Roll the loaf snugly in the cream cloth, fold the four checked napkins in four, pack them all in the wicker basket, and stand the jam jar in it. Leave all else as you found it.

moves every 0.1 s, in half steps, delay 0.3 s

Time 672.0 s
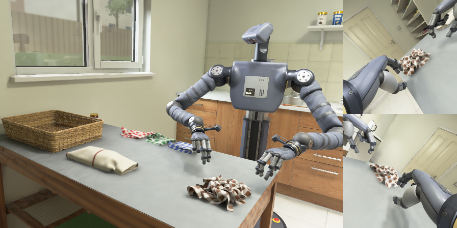C512 R541604498504584446504446416034t515522624i523571625m506572625r490540566l479539559e509575619 L592604468453584472571555544034t515477625i524428626m507429626r490460566l478461560e699584534

hold
hold
hold
hold
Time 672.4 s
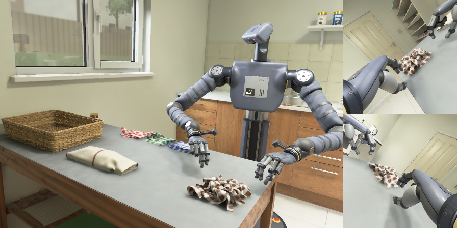C512 R539607495506581442508441419034t515522624i523571625m506572625r490540566l479539559e510576618 L591607465450581470570559541034t515477625i524428626m507429626r490460566l478461560e699582532

R510502494498500500500 L490502506498496502500
R520506486496500500500 L478504510498492504500
R530510477494500500500 L466508513496486506500
R537510471492500500500 L458510515494482508500
R541510467490500498500 L454512517494480508500
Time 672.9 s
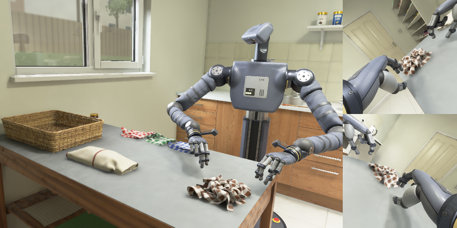C512 R540607494506581441507441420034t515522624i523571625m506572625r490540566l479539559e510576618 L590607465450581469569559541034t515477625i524428626m507429626r490460566l478461560e698583533

R541512469490500498500 L456512517494480508500
R533510471492500500500 L464512513496482506500
R525510473494500500500 L470512507498488504500
R514508478 L478508498498494502500
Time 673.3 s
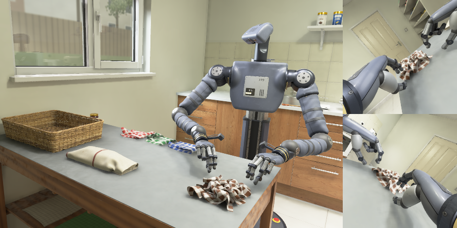C512 R547609488506577437507437423034t515522624i523571625m506572625r490540566l479539559e519584614 L582608468449577461561564547034t515477625i524428626m507429626r490460566l479461560e684596546

R506508482 L488508492
R502504486 L494504492
R502504490 L494502496
L496502498
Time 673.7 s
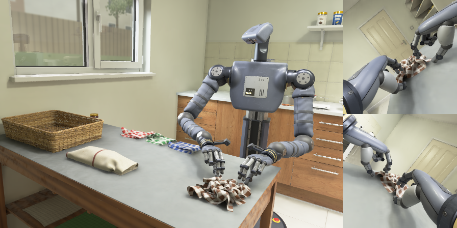C512 R553611482507574434507433426034t515522624i523571625m506572625r490540566l479539559e527589609 L575611470451574455554567551034t515477625i524428626m507429626r490460566l479461560e672601556

hold
hold
Lt499501500
hold
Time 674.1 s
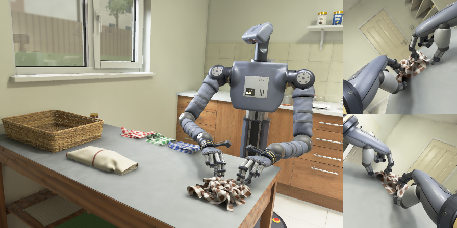C512 R553612480506574433507433426034t515522624i523571625m506572625r490540566l479539559e528589607 L574612468451574454554567551034t515477625i524428626m507429626r490460566l479461560e670601555

R498502500
hold
Rt499499500
hold
Rt498499501
hold
R500502498t498498501 L498500498t499502500
R500502494 L496500496t499502499
R500502490 L494502492
R500502484t499497500 L492502490
R502502482t499497500 L490500488500498498500t500501500
R502502482 L490500488
